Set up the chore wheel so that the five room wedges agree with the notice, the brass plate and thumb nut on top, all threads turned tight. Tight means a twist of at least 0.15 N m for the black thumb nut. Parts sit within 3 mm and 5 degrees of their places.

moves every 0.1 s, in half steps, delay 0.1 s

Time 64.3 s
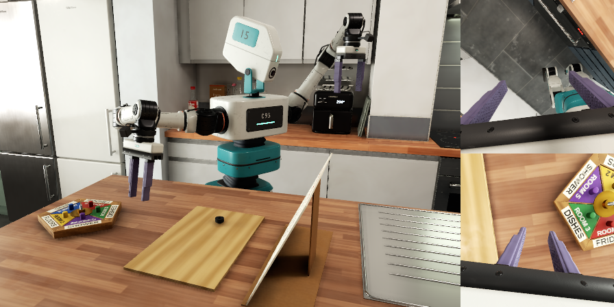C515 R430604505490598485417500556046e399554577 L617533614500600500419500441128e613498682

R622508488508500493500
R622508488508500493500
R621510490508500493500
R621514490508500493500
R619518489508500493500e572520430
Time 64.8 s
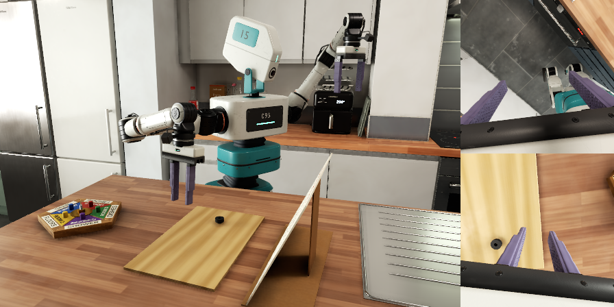C515 R464606502495600494417500556046e413560554 L617532614500600500419500441128e613498682

R612520490508500493500e571514439
R582520493
R549518495502498497500
R522512498
hold
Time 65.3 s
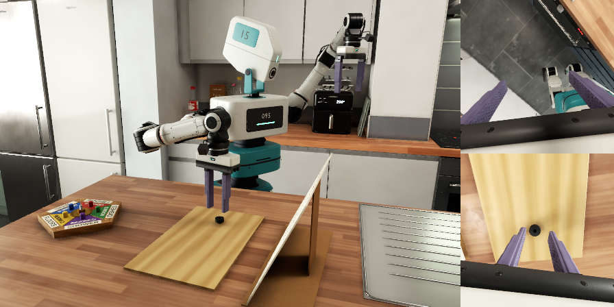C515 R489611500499600500417499556046e429565540 L617533614500600500419500441128e613498682

hold
hold
R500508500
R500518500
R497530501
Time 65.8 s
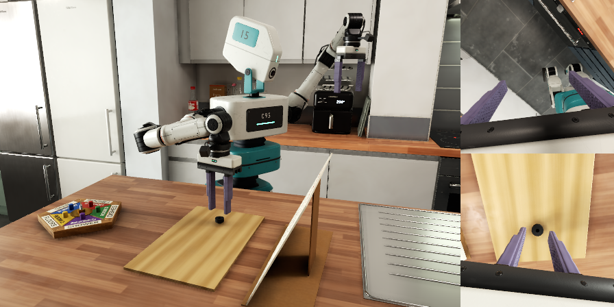C515 R489612500500600500417500556046e429565540 L617532614500600500419500441128e613498682

R498534499
R500530500
R500522500
R500512500
hold
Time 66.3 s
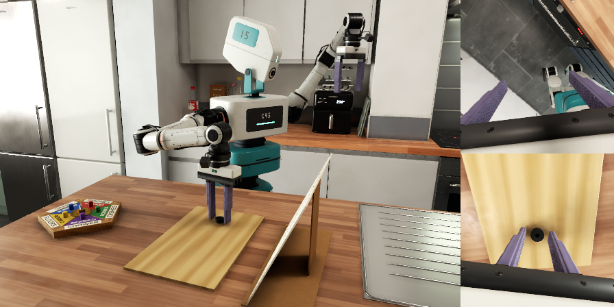C515 R489620500500600500417500556046e428567541 L617533614500600500419500441128e613498682

R500500500
hold
R500500500500500500460
R500500500500500500460
R500500500500500500460
R500500500500500500460
R500500500500500500490
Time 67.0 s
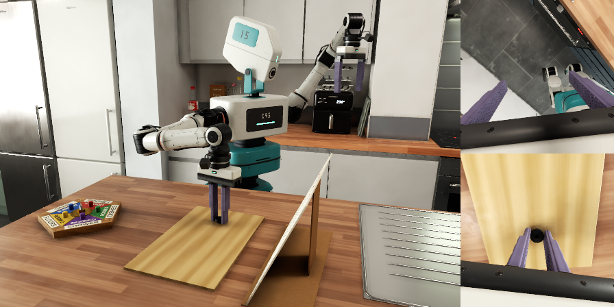C515 R489620500500600500417500556027e428567541 L617532614500600500419500441128e613498682

R500500500500500500490
R500500500500500500490
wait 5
R496478500
R483456502
R449446505
R413450508
R388462510
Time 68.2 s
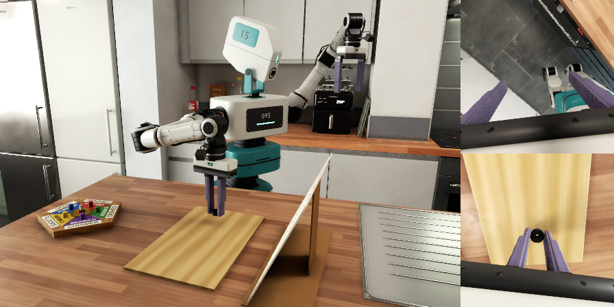C515 R484613500500600499417500556027e425565543 L617533614500600500419500441128e613498682

R381474511
R381482511
R381488511
R378492512
R378492512
